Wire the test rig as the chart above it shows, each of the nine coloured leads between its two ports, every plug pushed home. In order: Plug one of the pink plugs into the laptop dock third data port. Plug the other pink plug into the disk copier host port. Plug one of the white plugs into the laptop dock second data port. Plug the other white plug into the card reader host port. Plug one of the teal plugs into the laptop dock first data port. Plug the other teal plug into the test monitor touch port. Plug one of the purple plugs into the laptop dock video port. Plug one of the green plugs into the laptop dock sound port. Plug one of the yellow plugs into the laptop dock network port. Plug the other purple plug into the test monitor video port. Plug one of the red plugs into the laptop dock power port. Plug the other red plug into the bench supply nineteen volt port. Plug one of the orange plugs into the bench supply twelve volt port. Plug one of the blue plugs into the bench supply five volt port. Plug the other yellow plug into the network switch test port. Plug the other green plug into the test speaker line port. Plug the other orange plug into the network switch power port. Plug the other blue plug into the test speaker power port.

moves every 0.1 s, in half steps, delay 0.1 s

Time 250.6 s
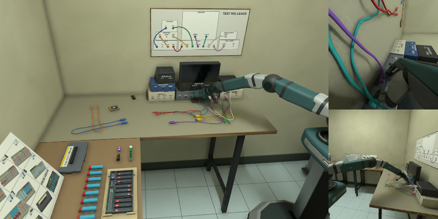C530 R562694630508567574400504507007t518532606i517563609m506545562e639619530

hold
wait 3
R503502503498498496500t500504499
R501500501501494490500t500502499i501495498
R503500500501492487500t500499500i500501500
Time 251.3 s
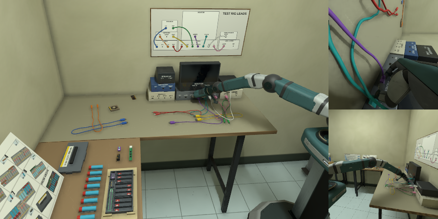C530 R562694630508567574400505507007t518532606i518563609m506545562e639619530

R501500499501492487500t500497501i500503500
Rt499496501i499505500
hold
R499500499499500499500t500498499
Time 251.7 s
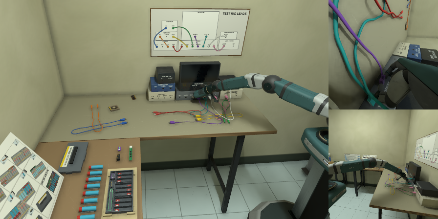C530 R563694630510566574401513502011t518530606i517566609m506545562e639620530

Rt500499499i500501499m500499504
Rt500499500i500499499m500499506
hold
R500500497m500500506
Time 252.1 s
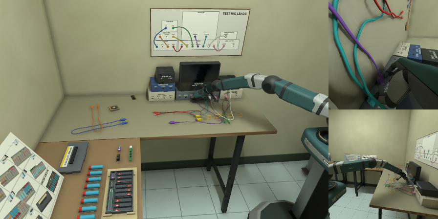C530 R563694629510566574401513502014t518527606i517568608m506544565e639621530

R499506489m500500506
R500512479500498500500
R501516472m500499503
R501516472500498500500
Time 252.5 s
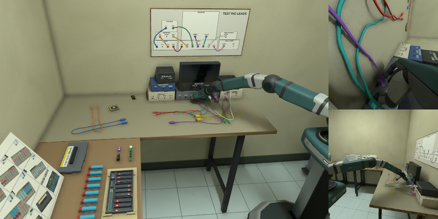C530 R562695627510566574401513501014t518527606i517567608m506544573e639619529

R500508482500498500500
hold
hold
R500500500
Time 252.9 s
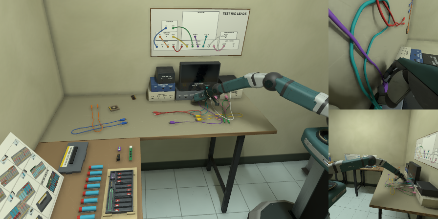C530 R562697623509566574401513500014t518527606i517567608m506543574e638616528

hold
hold
R499500501t500505500i501494500
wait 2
Rt500502500i501494499
hold
